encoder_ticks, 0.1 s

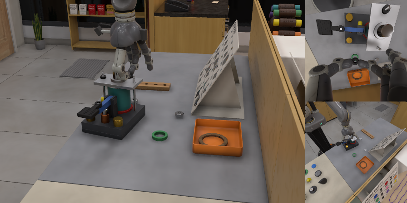R joints -25 29 -11 100 -6 59 -81, 594 174 210, 2 5 -100, 26 96 5, 13, tips 0 -21 158, 30 94 176, 0 15 160, -30 96 176. Torso joints 854. Base. Camera 812 -893 625, -12 90 -42, 99 13 -2
1760,2380,1925,3181,1982,2718,1125,13,0,-21,158,30,94,176,0,15,160,-30,96,176,854,0,0,2048

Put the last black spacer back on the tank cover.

1720,2399,1936,3148,1974,2731,1176,0,0,-17,156,30,95,176,0,8,157,-30,95,176,854,0,0,2048
